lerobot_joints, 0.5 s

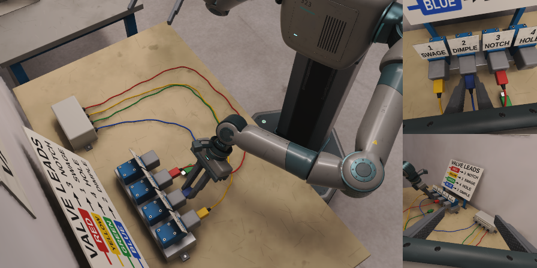R joints -24 31 82 144 -83 80 -16, 335 -490 1126, 93 23 -28, 26 -96 8, 128. L joints 75 13 -88 97 -136 75 67, 683 -76 901, 52 -20 -83, -35 -94 0, 23. Torso joints 718. Camera 1083 281 2044, -43 -33 -84, -59 80 -1
{"right_j1.pos": -23.6, "right_j2.pos": 30.8, "right_j3.pos": 81.8, "right_j4.pos": 143.8, "right_j5.pos": -82.6, "right_j6.pos": 80.0, "right_j7.pos": -16.4, "right_grip.pos": 100, "left_j1.pos": 74.6, "left_j2.pos": 13.4, "left_j3.pos": -88.0, "left_j4.pos": 97.3, "left_j5.pos": -136.0, "left_j6.pos": 75.4, "left_j7.pos": 67.1, "left_grip.pos": 18, "t1.pos": 718.5}

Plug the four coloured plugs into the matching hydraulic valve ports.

{"right_j1.pos": -23.6, "right_j2.pos": 30.8, "right_j3.pos": 81.6, "right_j4.pos": 143.7, "right_j5.pos": -82.8, "right_j6.pos": 80.0, "right_j7.pos": -16.4, "right_grip.pos": 100, "left_j1.pos": 74.4, "left_j2.pos": 13.8, "left_j3.pos": -88.2, "left_j4.pos": 98.1, "left_j5.pos": -137.5, "left_j6.pos": 75.0, "left_j7.pos": 68.0, "left_grip.pos": 0, "t1.pos": 718.4}
